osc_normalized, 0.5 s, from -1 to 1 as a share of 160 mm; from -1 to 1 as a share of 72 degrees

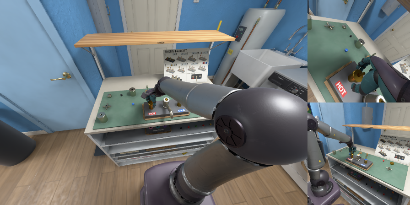R 486 98 93, -1 0 -100, 91 41 -1, 46, tips 15 16 124, 24 78 125, 7 77 125, -10 41 66, -22 39 59. Base. Head -7 46. Camera 21 144 580, 69 -9 -72, -13 -99 0

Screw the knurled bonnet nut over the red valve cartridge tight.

[0.004, -0.004, 0.002, 0.001, -0.001, 0.712, 0.04, 0.000, 0.000, 0.000, 0.000, 0.000, 0.000, 0.000, 0.000, 0.000, 0.000, 0.000, 0.000, 0.000, 0.000, 0.000, 0.000, 0.000, 0.000, 0.000, 0.000]
